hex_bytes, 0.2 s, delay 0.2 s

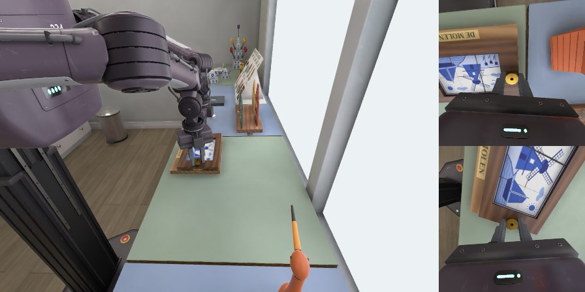R -95 432 580, 0 100 0, 92 0 38, 26. L -85 432 790, 0 100 0, 21 0 98, 26. Base. Camera 482, -2 54 84, 100 4 0

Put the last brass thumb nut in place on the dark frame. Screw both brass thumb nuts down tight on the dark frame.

7FB8077FE801800D4CDB18008008007FF7FED46D6E800800800
